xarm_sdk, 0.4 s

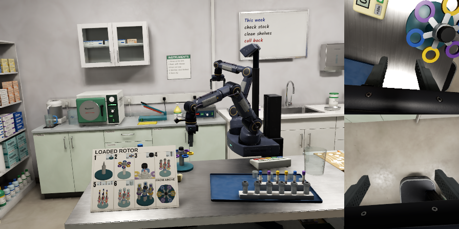R 170 -494 423, 1 -28 -96, -100 -4 0, 110. L 522 470 190, 5 0 -100, 5 -100 0, 46. Base. Camera 662 2105 690, -2 -98 -19, -100 3 -4
right.set_servo_cartesian([170.2, -493.8, 422.7, 179.8, -16.0, -87.9])
right.set_gripper_position(850)
left.set_servo_cartesian([522.2, 470.4, 189.7, -180.0, -2.7, 2.8])
left.set_gripper_position(358)
base.move(0.0, 0.0, 0.0)

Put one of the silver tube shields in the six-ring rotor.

right.set_servo_cartesian([170.4, -493.8, 422.7, 179.8, -16.1, -87.9])
left.set_servo_cartesian([463.3, 557.9, 179.8, -179.9, -5.3, 19.5])
base.move(0.0, -0.3, 0.0)
